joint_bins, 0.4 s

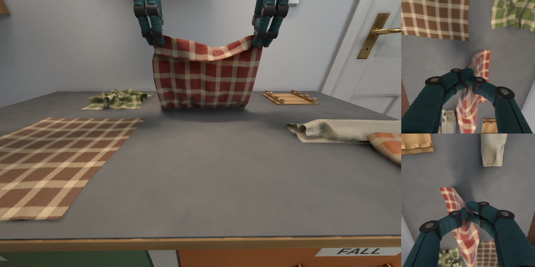R joints 111 53 -64 87 96 -101 -121, 548 -127 358, 0 0 -100, -100 0 0, 0, tips 0 -5 142, 12 5 144, -12 7 145. L joints 114 49 -67 84 -83 100 62, 548 94 359, 0 0 -100, 100 1 0, 0, tips 0 3 142, 12 1 142, -12 -7 145. Torso joints 406. Base. Head 0 30. Camera 189 0 337, 87 0 -50, 0 -100 0

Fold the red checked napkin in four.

147 145 123 153 152 125 145 0 128 128 128 128 128 128 128 128 128 142 144 130 155 148 135 147 0 128 128 128 128 128 128 128 128 128 128 128 128 128 128 128
